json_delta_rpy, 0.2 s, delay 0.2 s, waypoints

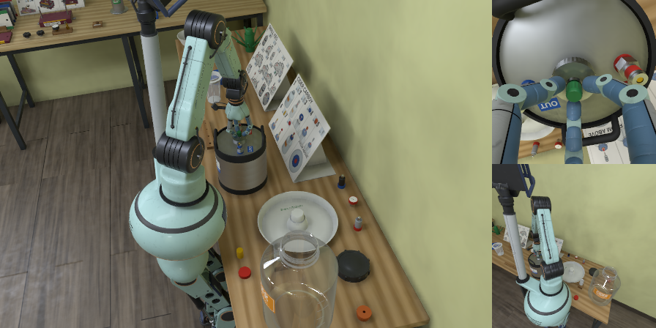R 227 325 255, 0 0 -100, 82 57 0, 23, tips 0 -20 147, 17 10 147, -17 10 147. Base. Camera 15 -1169 1460, 11 73 -67, 98 -21 -6

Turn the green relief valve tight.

{"arm": {"position": {"x": -0.4, "y": 0.5, "z": 0.1}, "rotation": {"roll": -0.3, "pitch": -0.2, "yaw": 54.8}, "thumb": {"thumb_x": 0.0, "thumb_y": 1.4, "thumb_z": -0.1}, "index": {"index_x": -0.6, "index_y": -0.6, "index_z": -0.1}, "middle": {"middle_x": 0.7, "middle_y": -0.2, "middle_z": -0.1}}, "base": {"forward": 0.1, "left": -0.3, "turn_left": 0.0}}
